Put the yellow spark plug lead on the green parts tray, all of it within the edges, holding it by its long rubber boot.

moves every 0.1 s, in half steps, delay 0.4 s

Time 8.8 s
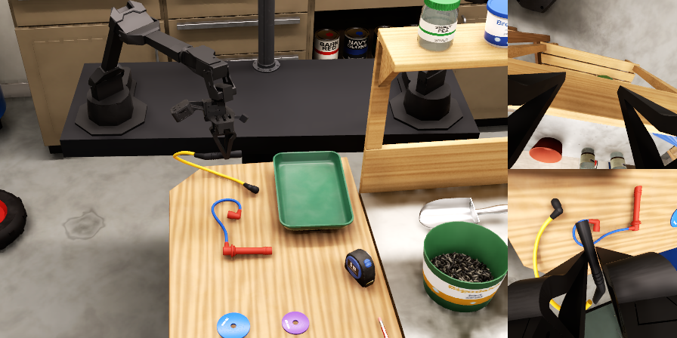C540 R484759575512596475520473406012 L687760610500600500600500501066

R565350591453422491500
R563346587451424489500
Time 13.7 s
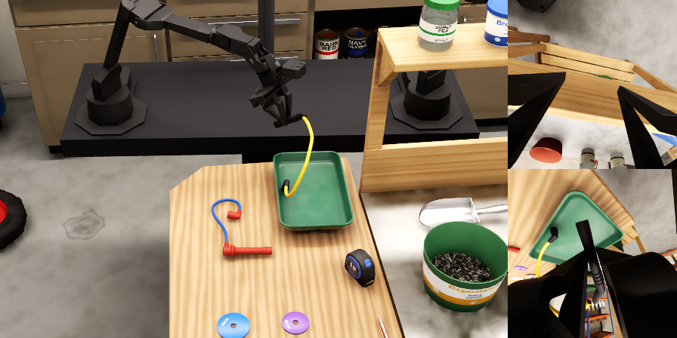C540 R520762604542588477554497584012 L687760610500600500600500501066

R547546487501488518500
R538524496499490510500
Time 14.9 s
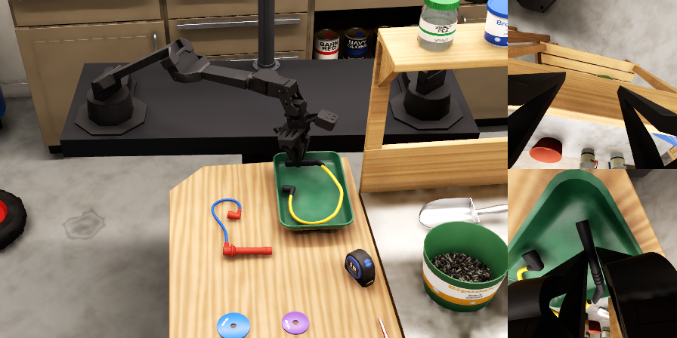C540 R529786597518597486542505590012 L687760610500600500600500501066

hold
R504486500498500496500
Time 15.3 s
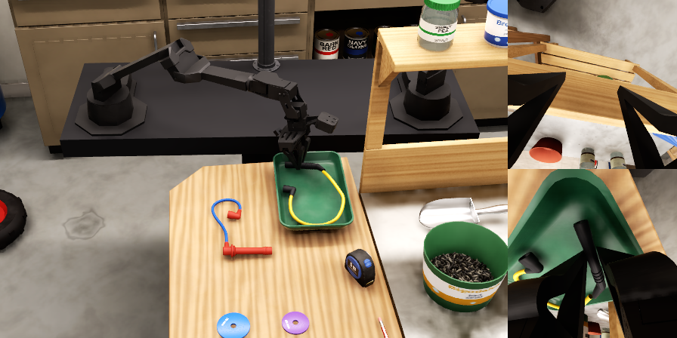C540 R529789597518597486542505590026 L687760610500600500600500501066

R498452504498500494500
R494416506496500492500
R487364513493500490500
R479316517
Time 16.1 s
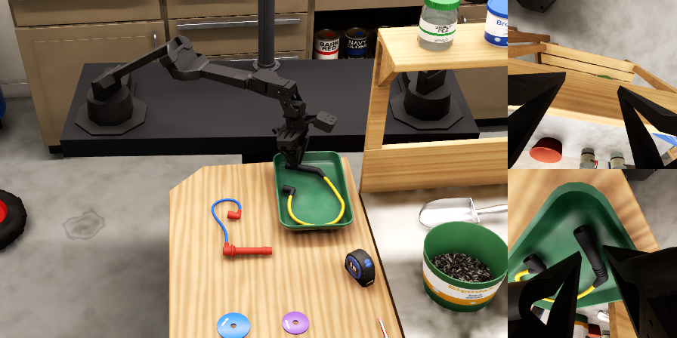C540 R528788597517598487542505590028 L687760610500600500600500501066

R483380517
R491408511
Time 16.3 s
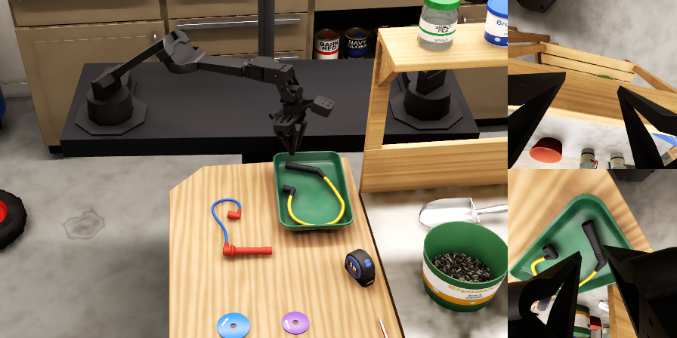C540 R525774599517598486543505590028 L687760610500600500600500501066

hold
hold
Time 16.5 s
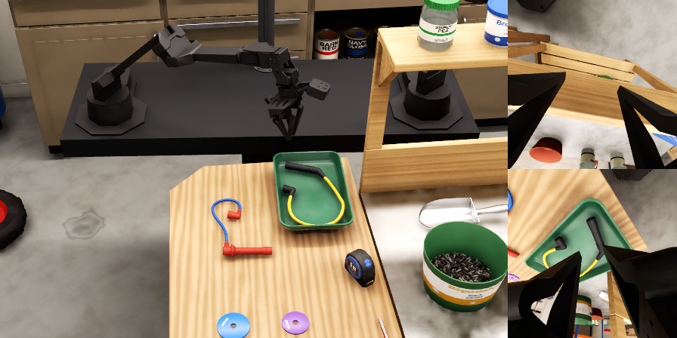C540 R523764601518597486543505590028 L687760610500600500600500501066

hold
hold
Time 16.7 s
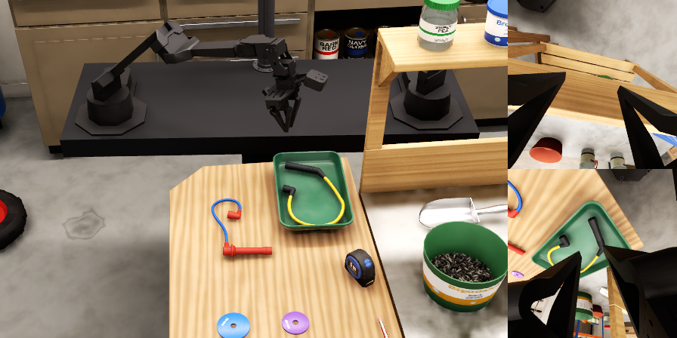C540 R521760602518597486543505590028 L687760610500600500600500501066

hold
hold
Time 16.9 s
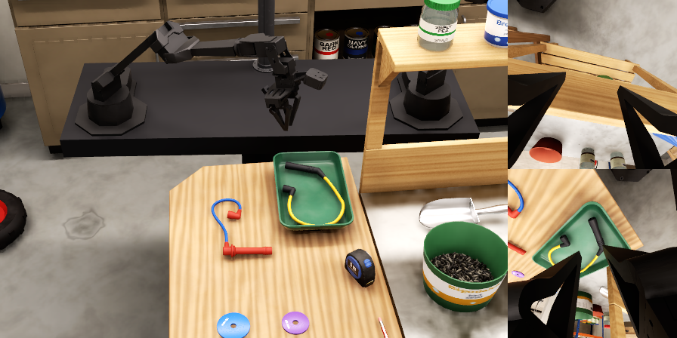C540 R521760602518597486543505590028 L687760610500600500600500501066

hold
hold
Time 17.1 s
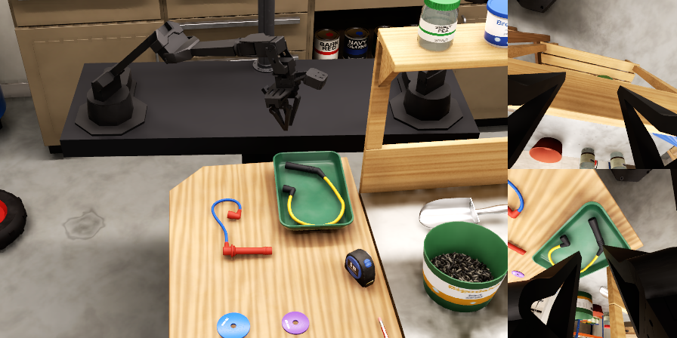C540 R521760602518597486543505590028 L687760610500600500600500501066

hold
hold
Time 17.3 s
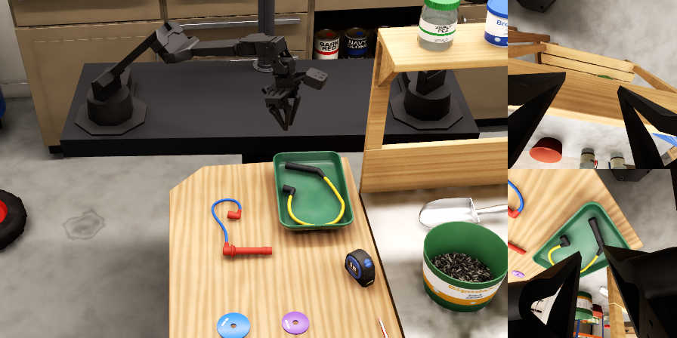C540 R521760602518597486543505590028 L687760610500600500600500501066

hold
hold
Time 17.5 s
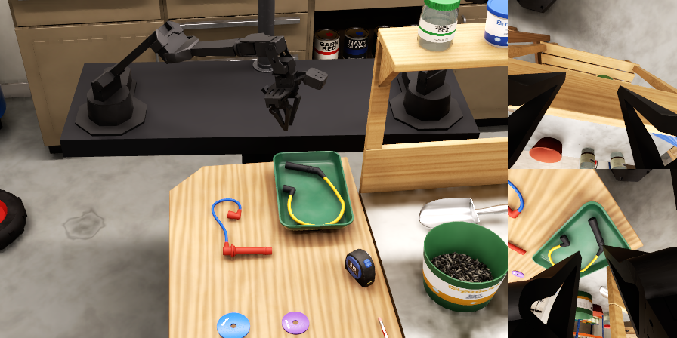C540 R521759602518597486543505590028 L687760610500600500600500501066

done
